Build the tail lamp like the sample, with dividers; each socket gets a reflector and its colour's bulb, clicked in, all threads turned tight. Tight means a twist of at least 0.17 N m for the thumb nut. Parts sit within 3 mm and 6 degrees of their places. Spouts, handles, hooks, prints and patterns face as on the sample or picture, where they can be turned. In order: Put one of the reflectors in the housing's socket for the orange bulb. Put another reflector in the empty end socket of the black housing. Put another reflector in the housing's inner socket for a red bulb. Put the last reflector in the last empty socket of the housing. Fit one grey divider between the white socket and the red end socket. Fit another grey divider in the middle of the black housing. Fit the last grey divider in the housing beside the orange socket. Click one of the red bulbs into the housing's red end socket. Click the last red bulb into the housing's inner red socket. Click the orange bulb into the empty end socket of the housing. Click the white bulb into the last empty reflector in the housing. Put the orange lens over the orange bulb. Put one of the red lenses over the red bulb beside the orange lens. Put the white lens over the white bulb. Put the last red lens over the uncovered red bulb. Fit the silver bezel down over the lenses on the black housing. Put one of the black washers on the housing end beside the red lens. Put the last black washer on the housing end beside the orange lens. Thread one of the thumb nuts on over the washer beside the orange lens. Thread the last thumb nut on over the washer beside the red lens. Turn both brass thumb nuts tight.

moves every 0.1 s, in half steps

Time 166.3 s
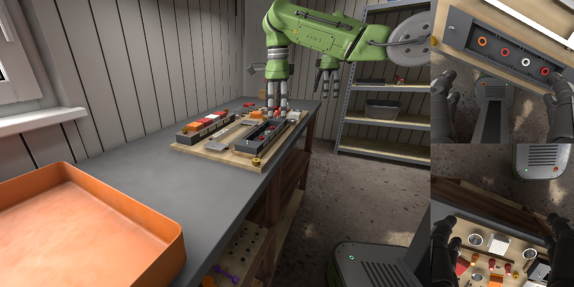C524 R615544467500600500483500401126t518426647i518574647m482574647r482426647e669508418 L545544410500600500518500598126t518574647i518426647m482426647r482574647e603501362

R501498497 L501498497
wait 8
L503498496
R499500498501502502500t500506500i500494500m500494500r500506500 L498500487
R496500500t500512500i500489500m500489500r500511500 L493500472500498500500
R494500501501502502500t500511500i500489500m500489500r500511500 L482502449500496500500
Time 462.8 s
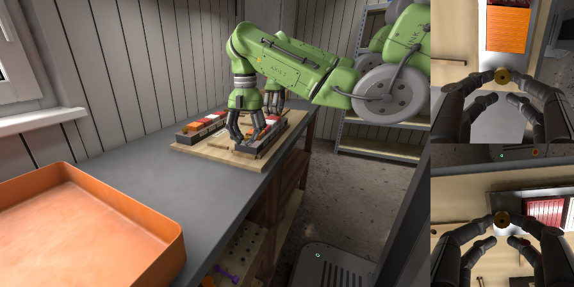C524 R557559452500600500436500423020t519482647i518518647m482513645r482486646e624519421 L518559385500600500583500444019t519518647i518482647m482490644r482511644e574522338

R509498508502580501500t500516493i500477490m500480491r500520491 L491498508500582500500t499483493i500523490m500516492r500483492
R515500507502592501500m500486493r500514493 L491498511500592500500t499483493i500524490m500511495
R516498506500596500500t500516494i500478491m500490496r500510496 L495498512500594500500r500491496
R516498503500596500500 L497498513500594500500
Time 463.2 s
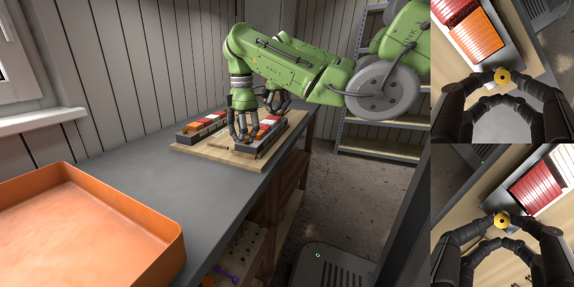C524 R559559453500600500404500473018t519483646i518517646m482505642r482493642e625521421 L516560387500600500538500407018t519517647i518483646m482494642r482506642e572521340

R516498500500594500500 L498498514502596501500
R515498497500594500500 L503498515502596501500
R514500496500590500500 L505498512500590500500
R510500498500556500500 L505498507500556500500
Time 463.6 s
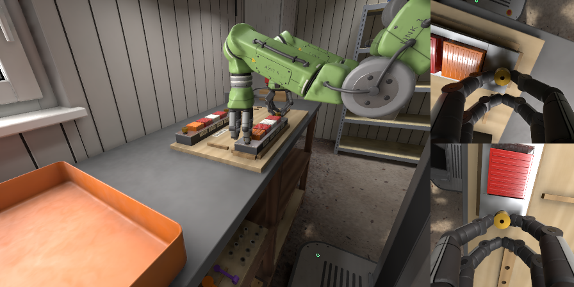C524 R563559453500600500411500546018t518483647i518517647m482505643r482493643e628522420 L516560390500600500465500406017t519516646i518483647m482495642r482506642e571519341

L500498503500520500500t499484494i500522491
Rt500515494i500479491m500492496r500509496 Lt499486494m500507497r500492497
Rt500514494i500479492r500508496 Li500521491r500493497
R501498498500506500500i500480492 L500498500502506501500t499487495i501520492m500506498r500494498
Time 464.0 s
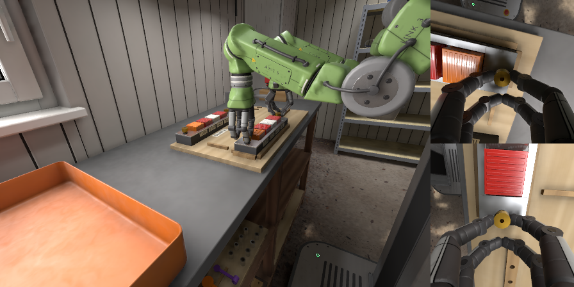C524 R563559453500600500413500549018t518483647i518517647m482505643r482493643e628522420 L516560390500600500460500408017t520516647i518483647m482494642r482506642e571519341

R505500497500534500500 L502498504502532501500i501519493m500505498
R508500494500558500500 L503498508500556500500i501519493r500495498
R507498495500544500500 L503498505500544500500t498488495i501518493
Li501517493m500504498r500496498
